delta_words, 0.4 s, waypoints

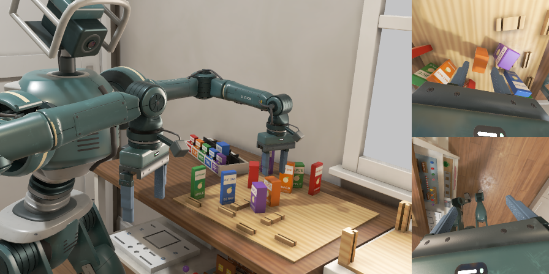R -101 404 866, 0 100 0, -39 0 -92, 110. L 235 525 1404, 0 100 0, -91 0 -42, 50. Base. Camera 647, 1 29 96, 100 -4 0

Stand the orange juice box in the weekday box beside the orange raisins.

R right 0 L right 1 down 32 tipaway 0 B500500500
